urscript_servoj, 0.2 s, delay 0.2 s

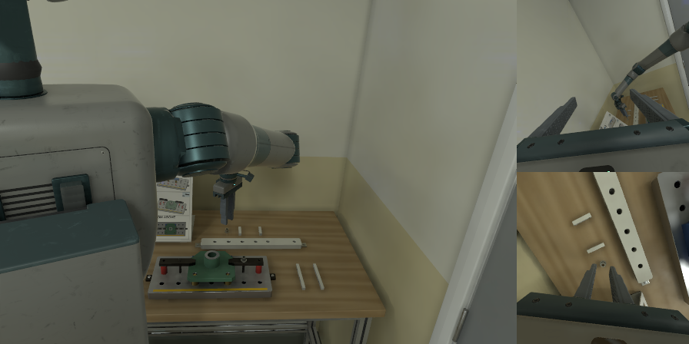R joints 58 54 -80 63 80 -67 -24, 626 -547 59, 0 0 -100, -56 83 0, 31. L joints 50 17 -6 106 101 -82 134, 597 50 616, 4 -100 -7, -94 -1 -35, 128. Torso joints 930. Base. Camera -497 -53 805, 80 -44 -41, -46 -89 6
servoj([1.0197, 0.9389, -1.3959, 1.1017, 1.4025, -1.1779, -0.4242]) # right
rq_move(193) # right
servoj([0.8651, 0.2998, -0.1123, 1.8565, 1.7615, -1.4285, 2.3327]) # left
rq_move(0) # left
set_torso([0.930])
set_base([0.000, 0.000, 0.0000])

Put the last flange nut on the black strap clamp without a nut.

servoj([0.9745, 0.9007, -1.3922, 1.0369, 1.3911, -1.1201, -0.4667]) # right
set_base([0.000, 0.000, 0.0003])
